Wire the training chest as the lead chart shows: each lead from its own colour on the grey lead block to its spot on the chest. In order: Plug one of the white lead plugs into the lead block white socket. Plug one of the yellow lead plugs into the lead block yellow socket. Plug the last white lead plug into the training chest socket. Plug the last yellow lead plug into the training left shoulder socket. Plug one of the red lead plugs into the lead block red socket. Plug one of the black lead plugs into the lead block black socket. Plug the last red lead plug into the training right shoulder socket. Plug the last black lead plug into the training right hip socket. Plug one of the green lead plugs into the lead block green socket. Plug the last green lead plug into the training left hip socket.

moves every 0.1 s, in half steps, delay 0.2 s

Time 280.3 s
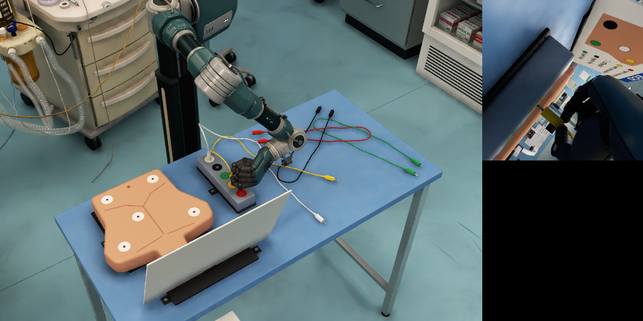C544 R483818559401516505499522402000t517537607i519556607m507545563r490543556l478542551e478740573

Rt504524482i505477483
hold
hold
hold
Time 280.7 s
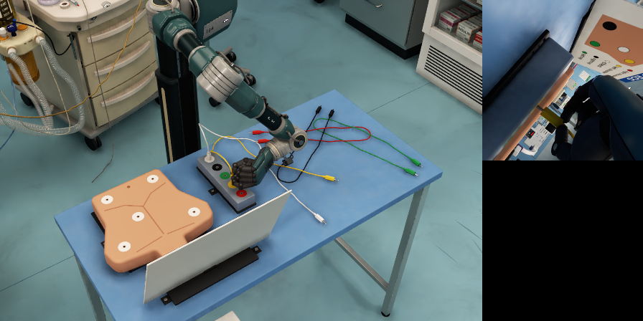C544 R483818559401516505499522402000t517537607i519556608m507545563r490543556l478542551e479740574

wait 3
R502502504
R504508508
R507512510
R507514510
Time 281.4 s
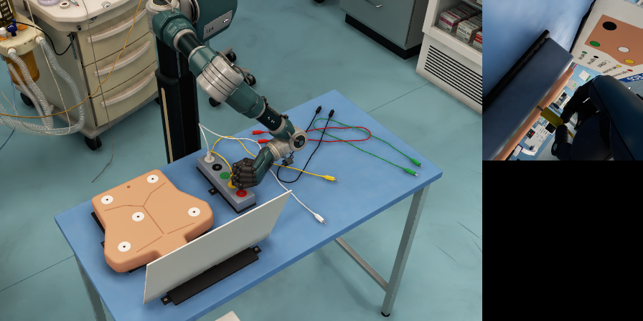C544 R483818559401516505499521402000t517537607i519556608m507545563r490543556l478542551e479740574

R505512506
R504514505
R504514505t504524482i506476481
R501512506
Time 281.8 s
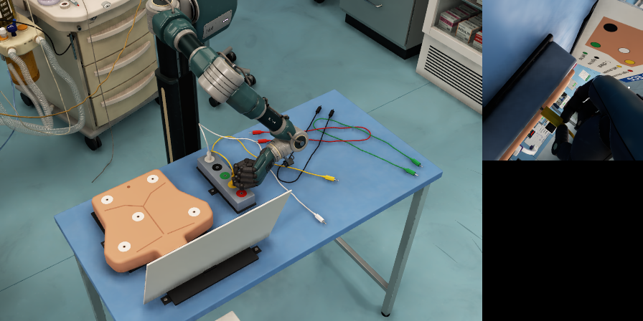C544 R484819559401516505499521402000t517538607i518556609m507545563r490543556l478542551e480741575

R499510504
R502508504
R505508504
R507508508
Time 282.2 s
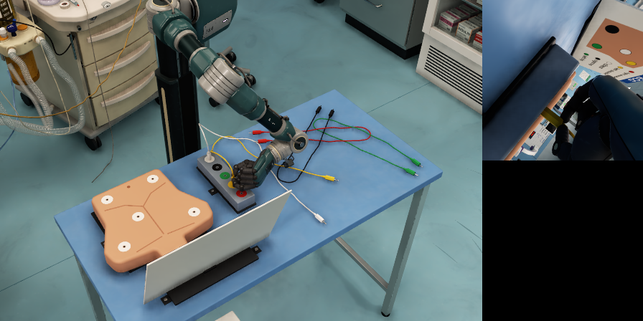C544 R484821559401516505499521402000t516538607i518556609m507545563r490543556l478542551e480742575

R508510509
R506510512
R503512512
R502512511
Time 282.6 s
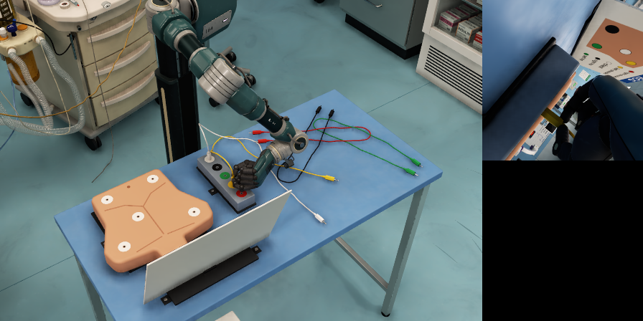C544 R484821559401516505499521402000t516538607i518556609m507545563r490543556l478542551e481743575

R500512510
R501512508
R504510505
R502506504
R502502504t505525481i506475480
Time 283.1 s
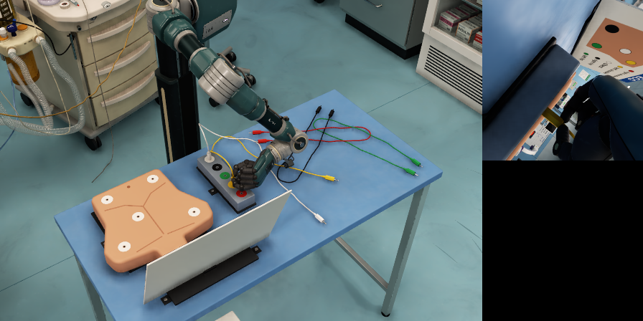C544 R484821559401516505499520402000t516538607i518557610m507545563r490543556l478542551e480743575

R502502504
R502502504500498500500
hold
hold
